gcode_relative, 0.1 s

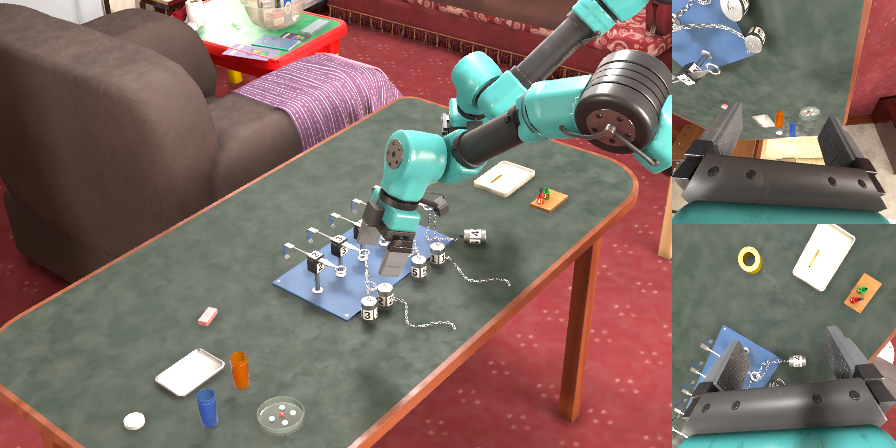R 701 -258 199, 15 -40 -90, -94 -33 -1, 94. L 752 193 195, 27 22 -94, -64 77 0, 94. Camera 305 1493 1140, 32 -78 -54, -94 -35 -4

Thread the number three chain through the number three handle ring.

T1 G91 G1 X0.0 Y0.1 Z0.0
T2 G91 G1 X-9.7 Y10.0 Z1.1
